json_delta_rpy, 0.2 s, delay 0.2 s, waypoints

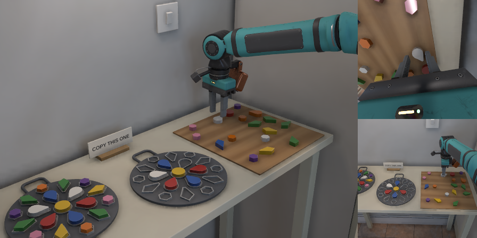R 792 132 47, 0 0 -100, 100 -7 0, 40. Camera -45 1062 597, 67 -61 -42, -68 -74 -2

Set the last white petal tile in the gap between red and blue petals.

{"arm": {"position": {"x": 0.5, "y": -0.4, "z": -4.0}, "rotation": {"roll": -0.1, "pitch": -0.1, "yaw": 0.0}}}
